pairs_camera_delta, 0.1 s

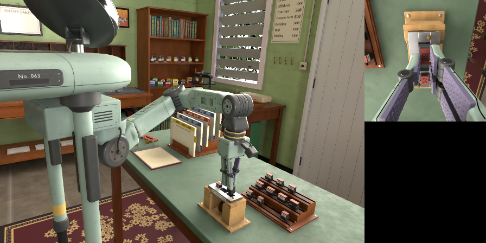R 153 190 813, -3 96 27, -85 12 -51, 12. Base. Camera 534, 4 -96 -27

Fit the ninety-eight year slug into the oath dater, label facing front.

position x=+0 y=+2 z=+1 rotation rx=+0.0 ry=-0.2 rz=+0.0 grip=-12 | base forward=+0 left=+0 turn_left=+0.0
